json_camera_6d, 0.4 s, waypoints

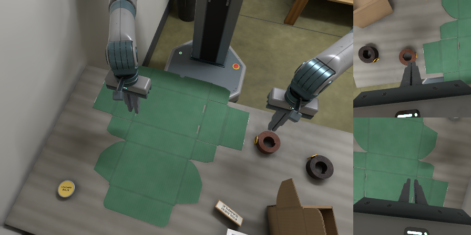R -149 -32 849, -3 50 87, -96 -27 11, 13. L 325 30 817, -4 50 86, -96 -27 11, 2. Base. Camera 1686, 0 -38 -92
{"right": {"position": [-0.149, -0.032, 0.849], "rotation": [-0.287, 0.827, -0.483, -0.957, -0.265, 0.115], "gripper": 0.013}, "left": {"position": [0.325, 0.030, 0.817], "rotation": [-0.287, 0.823, -0.490, -0.957, -0.267, 0.112], "gripper": 0.002}, "base": [0.000, 0.000, 0.000]}

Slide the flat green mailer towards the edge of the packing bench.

{"right": {"position": [-0.234, -0.032, 0.866], "rotation": [-0.286, 0.744, -0.604, -0.955, -0.274, 0.116], "gripper": 0.000}, "left": {"position": [0.212, 0.074, 0.821], "rotation": [-0.278, 0.740, -0.612, -0.957, -0.267, 0.113], "gripper": 0.000}, "base": [0.000, 0.000, 0.000]}
